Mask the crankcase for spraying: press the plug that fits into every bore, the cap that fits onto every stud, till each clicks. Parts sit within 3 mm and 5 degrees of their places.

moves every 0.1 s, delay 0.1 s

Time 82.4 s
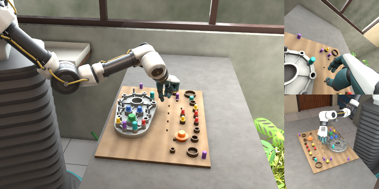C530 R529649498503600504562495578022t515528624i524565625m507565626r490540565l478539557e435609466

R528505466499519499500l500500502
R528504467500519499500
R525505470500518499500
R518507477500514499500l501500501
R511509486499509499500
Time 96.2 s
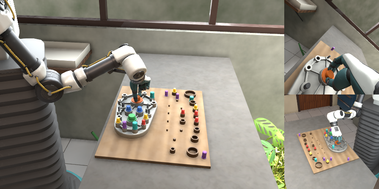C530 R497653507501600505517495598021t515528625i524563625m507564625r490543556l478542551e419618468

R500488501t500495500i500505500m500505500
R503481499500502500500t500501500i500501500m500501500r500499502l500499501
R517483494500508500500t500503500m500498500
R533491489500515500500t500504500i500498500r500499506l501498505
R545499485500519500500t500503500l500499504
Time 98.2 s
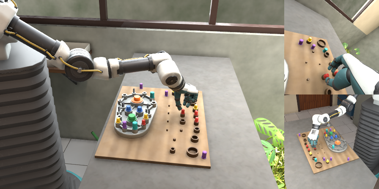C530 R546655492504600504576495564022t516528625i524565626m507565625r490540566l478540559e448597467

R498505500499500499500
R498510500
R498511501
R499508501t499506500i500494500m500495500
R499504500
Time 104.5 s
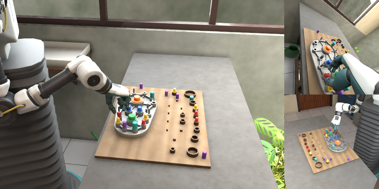C530 R480647476505600503576494564023t515528624i524565625m506566625r490541560l478540554e387626443

R500481501
R500489501t500501500l500501503
Rr500500502l501500502
hold
Rr500499501
Rr500499501
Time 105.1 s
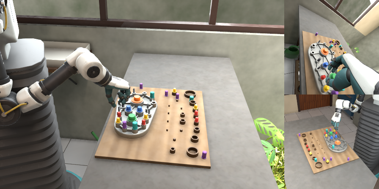C530 R480641476504600503576495565022t515528624i524565625m506565625r490540566l479539559e390625442

hold
hold
R500499501
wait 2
B501501505
B504502518
B508505536
B511507551
B513508560
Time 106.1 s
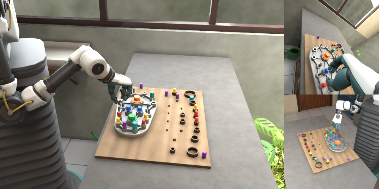C530 R482641485504600504572494570022t515528624i524565625m506565625r490540566l479539559e394625445

B513508562
R500499501 B512508557
B509506543
B505503524
hold
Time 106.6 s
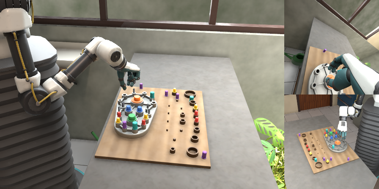C530 R487641513503600504557495582022t515528624i524565625m506565625r490540566l479539559e408626457

hold
hold
hold
hold
hold
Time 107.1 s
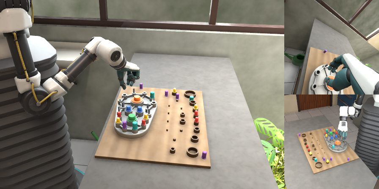C530 R487641513503600504557495582022t515528624i524565625m506565625r490540566l479539559e409626457

hold
hold
R501499501t500498500i500502500m500502500
R509498502500503500500t500497500m500503500
R521498504500505500500
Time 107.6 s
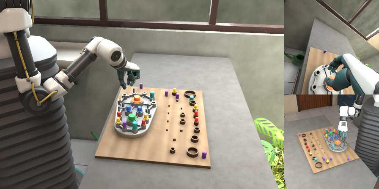C530 R487641513503600504557495582023t515528624i524566625m506566625r490540566l479539559e409625457

R536500505500509500500
R547504506500511500500
R554507507500513500500
R558509508500514499500
R557509508500514499500
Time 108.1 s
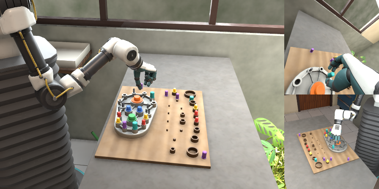C530 R507643516503600504570495571027t515525624i524567625m506568625r490540566l479539559e421624462

R558510508500515499500
R557510507499515499500
R556510507499514499500
R557510507500514499500
R556510507500514499500
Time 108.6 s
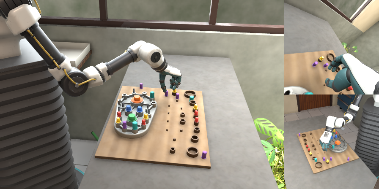C530 R539650519504600503586495551027t515525624i524567625m506568625r490540566l479539559e443615477

R553510507500514499500
R547509507500512499500
R533510505500509499500
R519509503
R507506502499503499500
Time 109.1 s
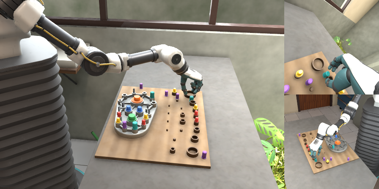C530 R558655521504600502593496536027t515525624i524567625m506568625r490540566l479539559e457603487

R501501501
hold
R498499500500500499500
hold
hold
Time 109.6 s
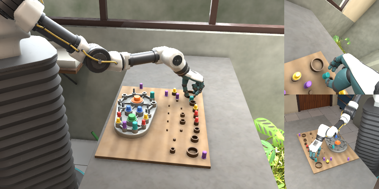C530 R559656522505600502594495534027t515525624i524567625m506568625r490540566l479539559e459600489

R500503500
R500507500500499500500
R500510500
R499509500t500505500i500496500m500495500
R499506500
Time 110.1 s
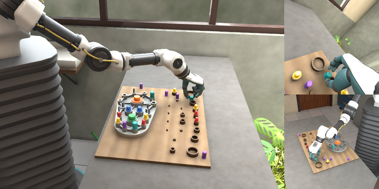C530 R560660522504600502594495535027t515526624i524567625m506568625r490540566l479539559e459599490

R499503500t500505500
Rt500504500i500496500m500495500
Rt500504500i500496500m500495500
Rt500504500i500496500m500495500
Rt500499500i500496500m500495500
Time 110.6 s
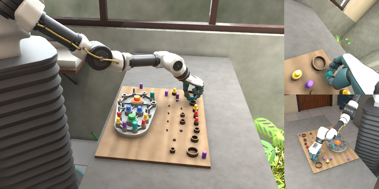C530 R560662522505600502594495535013t515532625i524560625m506560626r490540566l479539559e460598490

R498498500t500501500i499500500m500499500
R498496500t500508497i499498499m500497498r500500499l500500499
R498487500t501516495i499496498m500496497r500500497l500500498
R496477499t502519493i499493497m499493496l500500497
R485474495500499499500t501516495i499492498r500500497
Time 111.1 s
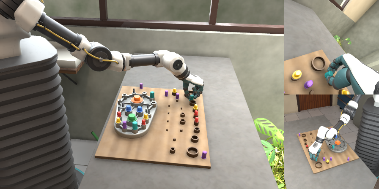C530 R560659522505600502594495535010t515534624i524560625m507559625r490540564l479539558e460599490

R472479491500498500500m499492497r500500497l501501497
R460484487500497500500r500500497
R453485485500497500500i498492497r500500497l501501498
R447487483500497500500r500500497l500500498
R443488481500497501500
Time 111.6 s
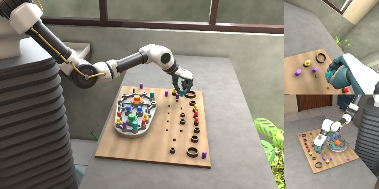C530 R545650516506600502592494538008t515535624i523559625m506558625r490540560l479540554e447612480

R442489481500496501500r500501498l500500498
R441489480500496501500
R441490481500496501500
R441491481500496501500r499501499l500501499
R441491481500496501500
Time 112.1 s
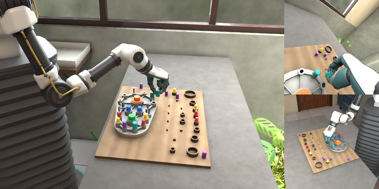C530 R514645506506600502590494544008t515535624i523559625m506558625r490541557l479540552e422624461

R442492481500496501500
R443493481500496501500r500501499l500501499
R445495483500496501500
R452498485500497501500
R466505490500498501500
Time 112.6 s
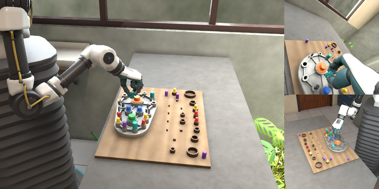C530 R490642497505600503587494549008t515535624i523559625m506558625r490542556l478542551e404624448

R480509495
R492507499500499500500t501513496i499493498m500494497r500501500
Rt500509497i500495498m500496498
hold
hold
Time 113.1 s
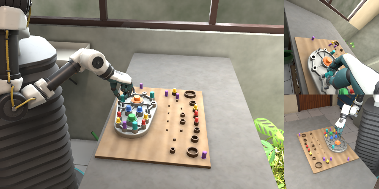C530 R483645495505600503586494550009t515535624i524559625m506558625r490543556l478542551e394622443

R500499503t501510497i499496499
R500500504
R500501504
R500503503
R500506502
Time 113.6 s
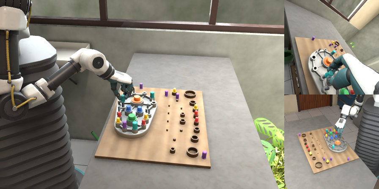C530 R483646496505600503586494550010t515534624i524559625m506559625r490543556l478542551e394623444

R500508501
R500510501
R500511501
R499513501
R499511501
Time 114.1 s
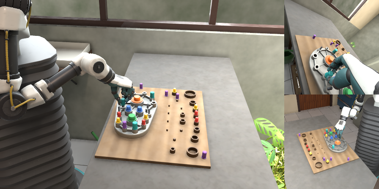C530 R483650496505600503586494550010t515534624i524559625m506559625r490543556l478542551e392623445

R500509501
R500507501
R500508501t502512497i498494498m500494498
R500508501t502513496i498493497m500493497
R500507501499500501500t502515495i498492497m500492497
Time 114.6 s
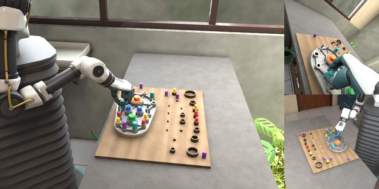C530 R483654496506600504586493551010t515534624i523559625m506558625r490543556l478542551e391622445

R500505501m500493497
R500501501t501516495m500494498
R500497501
R500494501
R500491501
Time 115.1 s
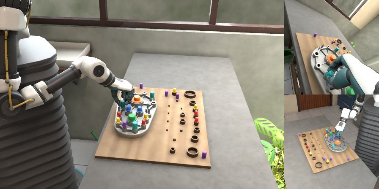C530 R483653496505600503586494551010t515534624i523559625m506558625r490543556l478542551e391623445

hold
hold
hold
R500497501t500508498i499496499m500496499
R500499501t500501500i501500500m500500499
R499500501t500498500i500502500m500503500
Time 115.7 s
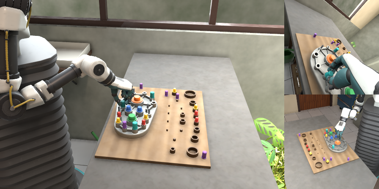C530 R483652496505600503586494551011t515533625i523559625m506559626r490543556l478542551e392623445

R500499501t500497500i500505500m500505500
R500490501t500493499i500508500m500509500r500499502l500499501
R505482501t500499500i500502500m500502500r500500503
R521482503500499500500t500499500i500501500m500501500r500500504l501498505
R540489504500497501500r500500504l500499504
